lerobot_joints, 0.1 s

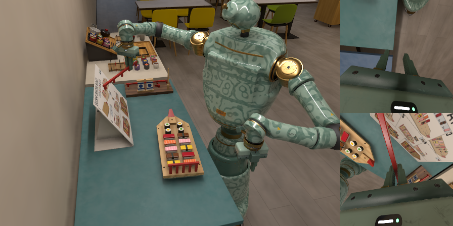R joints 68 91 -48 109 -133 131 -52, 349 -494 1126, -1 0 -100, 38 -92 0, 9. L joints 49 60 -49 121 115 -125 -33, 389 300 977, 0 1 -100, -79 61 1, 39. Torso joints 377. Base. Camera 1088 577 1713, -58 -58 -57, -72 70 1
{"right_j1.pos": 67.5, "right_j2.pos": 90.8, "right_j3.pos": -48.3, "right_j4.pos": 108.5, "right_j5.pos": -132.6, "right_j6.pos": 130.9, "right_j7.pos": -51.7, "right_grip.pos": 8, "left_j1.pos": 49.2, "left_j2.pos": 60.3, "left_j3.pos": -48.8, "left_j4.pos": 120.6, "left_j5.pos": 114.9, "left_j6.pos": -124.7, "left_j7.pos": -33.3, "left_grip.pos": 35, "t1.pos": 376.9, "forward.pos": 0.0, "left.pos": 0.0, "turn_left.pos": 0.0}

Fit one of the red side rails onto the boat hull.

{"right_j1.pos": 67.9, "right_j2.pos": 81.2, "right_j3.pos": -48.3, "right_j4.pos": 111.1, "right_j5.pos": -138.2, "right_j6.pos": 134.2, "right_j7.pos": -50.1, "right_grip.pos": 0, "left_j1.pos": 49.2, "left_j2.pos": 60.4, "left_j3.pos": -48.8, "left_j4.pos": 120.6, "left_j5.pos": 114.9, "left_j6.pos": -124.6, "left_j7.pos": -33.4, "left_grip.pos": 35, "t1.pos": 376.9, "forward.pos": 0.0, "left.pos": 0.0, "turn_left.pos": 0.0}
